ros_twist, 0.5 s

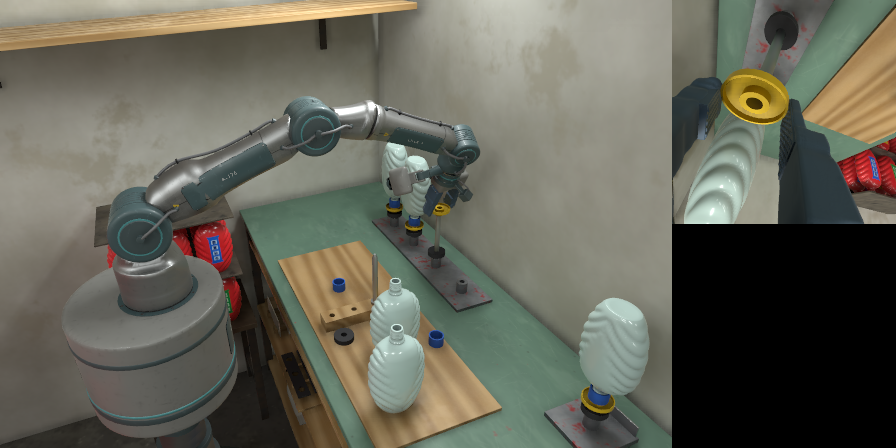R 765 70 206, -4 45 -89, -99 -12 -2, 57. Base. Camera 103 -1009 867, 29 82 -49, 93 -36 -5

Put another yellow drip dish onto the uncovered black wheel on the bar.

twist: {linear: {x: 0.003, y: 0.001, z: -0.159}, angular: {x: 0.00, y: 0.00, z: 0.00}}
gripper: {position: 0.047}
cmd_vel: {linear: {x: 0.000, y: 0.000}, angular: {z: 0.000}}
